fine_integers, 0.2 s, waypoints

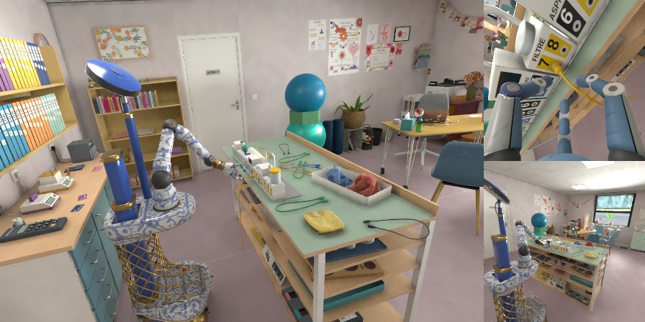R 573 138 932, 83 2 -56, -56 -3 -83, 44, tips 0 -30 146, 26 15 147, -26 15 146. Base. Camera 219 -1453 1660, 21 91 -36, 96 -25 -8
57303,13797,93211,-16619,15998,-8610,4446,0,-3011,14637,2617,1505,14664,-2635,1514,14628,0,0,0

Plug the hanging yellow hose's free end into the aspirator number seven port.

57240,13743,93310,-16603,15985,-8619,4352,0,-2913,14621,2614,1458,14663,-2642,1529,14622,-5419,-144,2
